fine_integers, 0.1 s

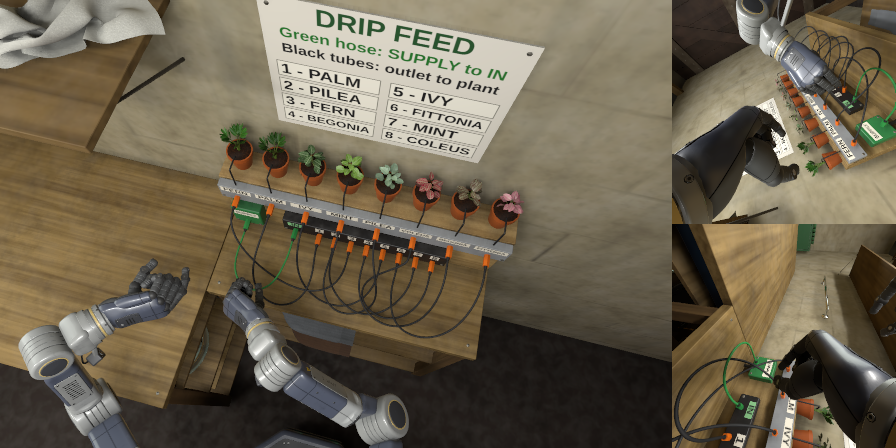R 554 198 955, 82 5 -58, 0 100 9, 2, tips 15 34 124, 16 59 126, 6 44 74, -10 40 66, -21 39 59. L 512 325 1122, 97 0 -26, -1 100 -1, 32, tips 15 -14 124, 15 -79 125, 6 -44 74, -10 -40 66, -22 -39 60. Base. Camera 345 -47 1985, 36 9 -93, 25 -97 1
55433,19779,95542,487,21850,961,185,1482,3444,12426,1577,5892,12553,610,4366,7421,-991,4007,6572,-2135,3913,5948,51216,32464,112156,-98,18348,-7,3224,1455,-1405,12405,1498,-7901,12531,627,-4358,7426,-970,-4023,6604,-2167,-3906,5970,0,0,0

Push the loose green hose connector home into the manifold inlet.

52925,18685,98634,361,22077,692,2672,1482,1444,12426,1477,7892,12553,633,4360,7395,-994,4008,6574,-2104,3916,5960,51225,32430,112157,-99,18349,-8,3211,1466,-1415,12407,1469,-7910,12515,576,-4379,7360,-970,-4025,6617,-2111,-3946,5931,-24,-6,1
